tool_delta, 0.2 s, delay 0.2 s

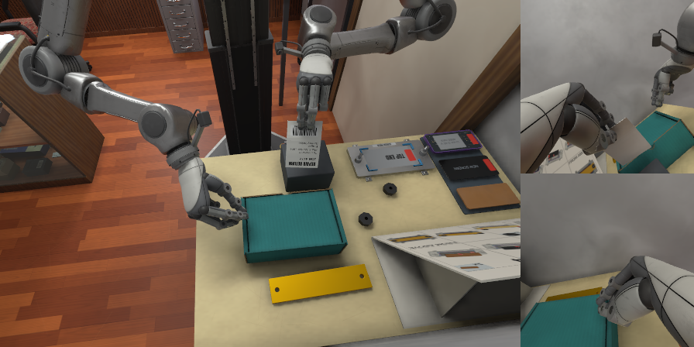R -54 498 226, 73 67 -12, -17 0 -99, 0, tips 18 45 133, 26 55 136, 6 53 135, -11 45 65. L 89 419 402, -4 78 -63, 9 63 77, 0, tips 17 -43 133, 25 -56 134, 6 -55 134, -11 -47 60. Base. Camera 1423, -2 84 54, 100 2 0

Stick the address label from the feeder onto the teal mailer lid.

R500500500500500500501t501503499i499497500m500500500r500500500 L515459531499522529500t498487495i498506497m500505497r500500500 B500500500
